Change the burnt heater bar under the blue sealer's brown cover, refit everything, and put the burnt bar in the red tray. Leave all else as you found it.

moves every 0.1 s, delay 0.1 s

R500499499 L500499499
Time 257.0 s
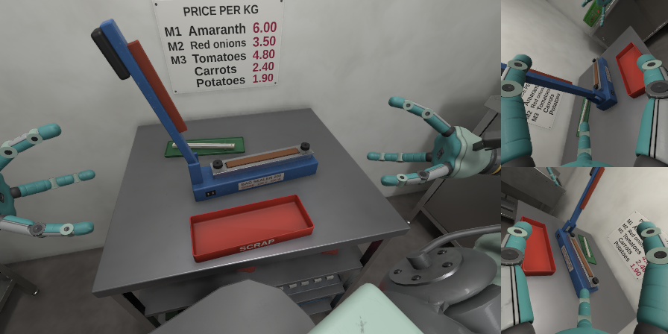C543 R565565342404507528527485595142t500418647i571541647m429541647e619504284 L431563318588507547540541418142t500582647i571459647m429459647e363553222 E467542

R500497498 L500497499
R500493498e500494501 L500493498e500495501
R500486498e500488501 L500487498e500488501
R500480499e500481502 L500480498e500481501
R500475499e499477501 L500475499e500477501
R500469499e498473499 L500469499e500474501
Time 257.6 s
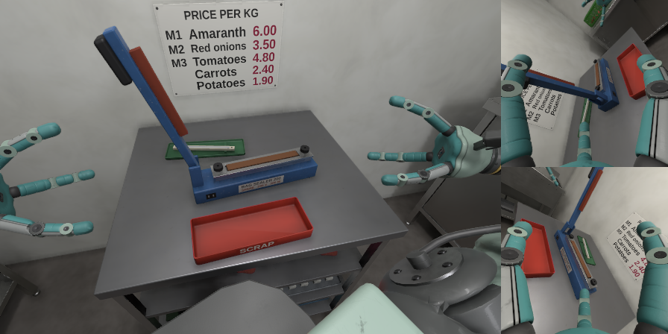C543 R565564342404507528527485595142t500418647i571541647m429541647e619504283 L431562318588507547540541418142t500582647i571459647m429459647e363553222 E467542

R500470498e499473499 L500471499e500474501
R500471498e499473501 L500472498e500474501
R499474498e500475502 L500474498e500475501
R500474499e500476502 L500474498e500475501
R500474499e500476501 L499473499e500475501
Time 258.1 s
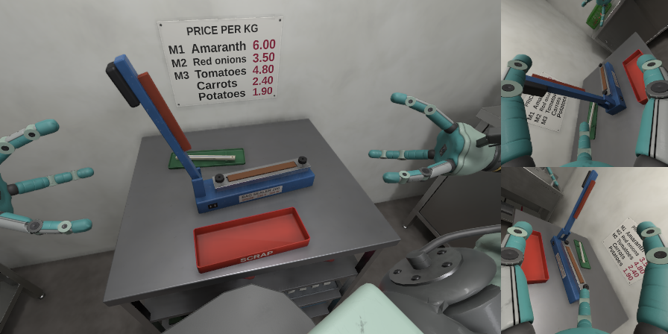C543 R565563342404507528527485595142t500418647i571541647m429541647e619503283 L432561318588507547540541418142t500582647i571459647m429459647e363552222 E467542

R500475499e500477502 L499475499e500476501
R500476498e500477502 L500476499e500477501
R500476498e500477502 L500476498e500477501
R500475498e500476501 L500475498e500477501
R500474499e500476501 L500474498e500476501
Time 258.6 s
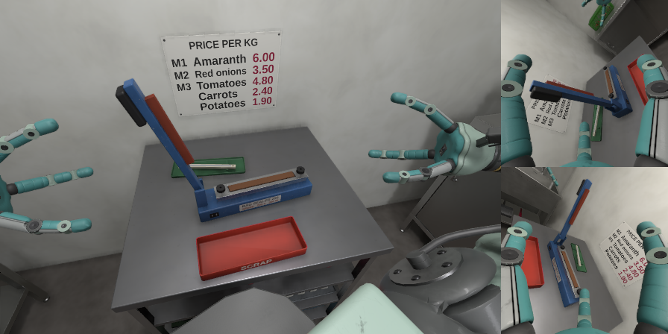C543 R565563342404507528527485595142t500418647i571541647m429541647e619503283 L431561318588507547540541418142t500582647i571459647m429459647e363552222 E467542

R500475499e500476502 L500475498e500477501
R500475499e500476502 L500475498e500476501
R499475498e500476502 L500475499e500477501
R499475498e501476501 L500476499e500476501
R500476498e501476502 L500476499e500476502
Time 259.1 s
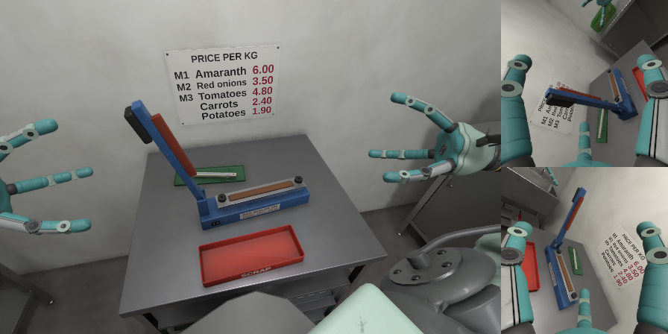C543 R565563342404507528527485595142t500418647i571541647m429541647e619503283 L431561317588507547540541418142t500582647i571459647m429459647e363552221 E467542

R500478498e502478504 L500479498e500477501
R500483498e502483504 L500483498e500482501
R500490499e502490502 L500490498
Re500497502
hold
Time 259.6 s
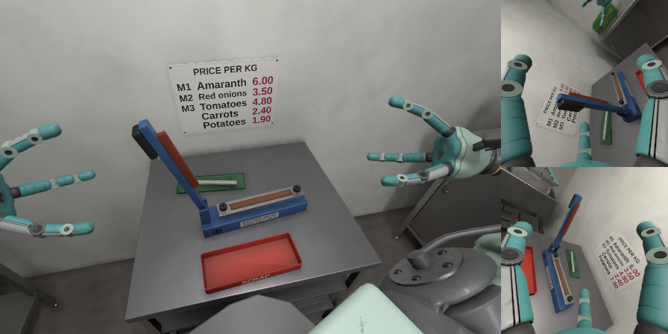C543 R565565342404507528527485595142t500418647i571541647m429541647e620505284 L432563318588507547540541418142t500582647i571459647m429459647e363553222 E467542

hold
hold
hold
hold
Re504504495
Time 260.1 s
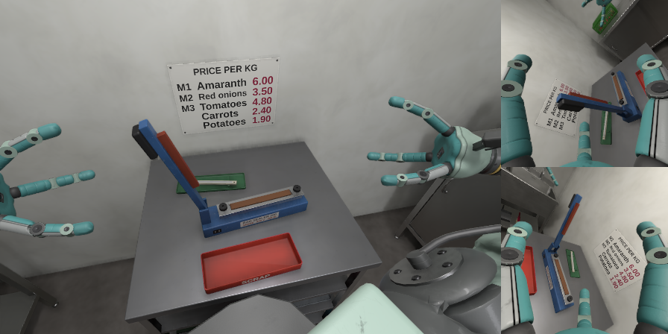C543 R565565342404507528527485595142t500418647i571541647m429541647e619504283 L432563317588507547540541418142t500582647i571459647m429459647e363553221 E467542

R500498498e511512485
Re516519478
Re517523475
Re516525476
Re515527477
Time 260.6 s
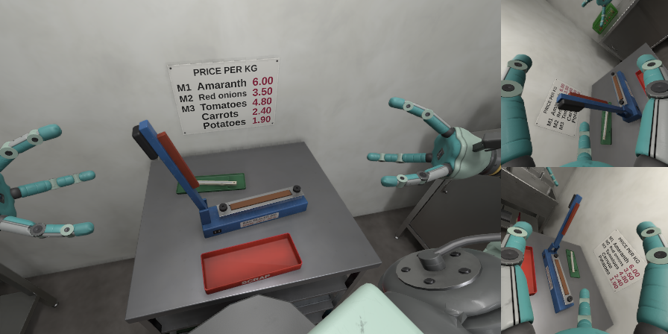C543 R565565342404507528527485595142t500418647i571541647m429541647e624510277 L432563317588507547540541418142t500582647i571459647m429459647e363553222 E467542

Re513528479
Re512529481
Re511530482
Re511533481
R500498498e509532485
